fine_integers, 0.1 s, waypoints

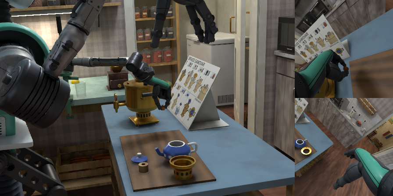R 366 -470 468, 1 0 -100, 100 1 1, 96, tips 15 -12 123, 21 106 124, 4 106 125, -13 107 122, -28 104 102. L 608 123 134, 1 0 -100, -100 -4 -1, 4, tips 15 -34 124, 16 -61 125, 7 -45 63, -10 -43 56, -22 -42 51. Base. Camera -4 -1128 546, 39 88 -26, 91 -41 -5
36614,-47001,46759,22100,22300,95,9600,1494,-1203,12306,2112,10563,12424,394,10632,12533,-1255,10667,12163,-2816,10435,10223,60831,12282,13408,-22615,21751,-112,372,1523,-3415,12362,1604,-6056,12505,662,-4519,6257,-1049,-4291,5597,-2197,-4154,5128,0,0,0

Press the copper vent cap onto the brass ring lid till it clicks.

36630,-47000,46736,22218,22214,-4,9600,1492,-1200,12307,2113,10562,12425,393,10631,12533,-1256,10666,12164,-2816,10434,10224,59559,16571,17024,-23664,20658,-54,0,1630,-4716,11965,1811,-4659,11995,657,-4478,6295,-1021,-4282,5598,-2155,-4151,5128,-2,-59,-1
